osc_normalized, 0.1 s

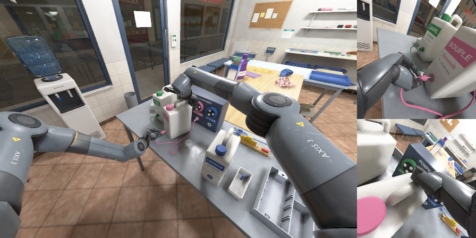R 735 -24 1063, -1 -1 -100, 87 -48 0, 0, tips 55 88 66, 27 87 125, 6 87 124, -16 89 120. L 649 145 926, 52 -68 -51, -77 -64 8, 0, tips 20 -37 124, 25 -59 121, 6 -41 113, -13 -40 66. Base. Camera 136 4 1476, 77 3 -63, 4 -100 0

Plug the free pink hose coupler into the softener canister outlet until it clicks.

[-0.008, 0.007, -0.012, 0.000, 0.000, 0.000, 1.00, 0.000, 0.000, 0.000, 0.000, 0.000, 0.000, 0.000, 0.000, 0.000, 0.000, 0.000, 0.000, 0.010, -0.002, 0.004, 0.000, 0.000, 0.000, 1.00, 0.008, -0.028, -0.020, 0.000, 0.000, 0.000, 0.000, -0.020, 0.008, 0.000, 0.000, 0.000, 0.000, 0.000, 0.000]
